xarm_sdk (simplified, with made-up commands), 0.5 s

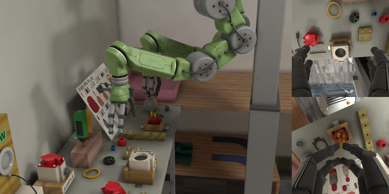R 382 -38 959, 0 1 -100, 24 97 1, 3, tips 18 -8 147, 18 11 148, -18 6 146, -18 -6 146. L 376 374 1007, 0 0 -100, 0 -100 0, 126, tips 18 74 147, 18 -74 147, -18 -74 147, -18 74 147. Base. Camera -68 1493 1582, 28 -89 -37, -96 -28 -4
right.set_servo_cartesian([382.3, -37.6, 959.1, 179.5, 0.0, 166.2])
right.set_gripper_position(23)
right.move_thumb(18.5, -8.2, 147.0)
right.move_index(18.4, 11.2, 147.5)
right.move_middle(-18.4, 5.9, 145.8)
right.move_ring(-18.4, -5.8, 145.5)
left.set_servo_cartesian([376.2, 373.9, 1007.4, 180.0, 0.1, 0.0])
left.set_gripper_position(850)
left.move_thumb(18.4, 74.0, 146.6)
left.move_index(18.4, -74.1, 146.5)
left.move_middle(-18.4, -74.1, 146.5)
left.move_ring(-18.4, 74.1, 146.5)
base.move(0.0, 0.0, 0.0)

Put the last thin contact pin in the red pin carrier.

right.set_servo_cartesian([389.9, -52.1, 928.9, 179.9, 0.2, 170.0])
right.set_gripper_position(0)
right.move_thumb(18.5, 0.4, 143.1)
right.move_index(18.4, -1.5, 142.2)
right.move_middle(-18.4, -1.8, 142.1)
right.move_ring(-18.4, 1.8, 141.9)
left.set_servo_cartesian([376.3, 374.1, 1007.2, 179.9, 0.2, 0.0])
base.move(-0.1, -0.1, 0.0)
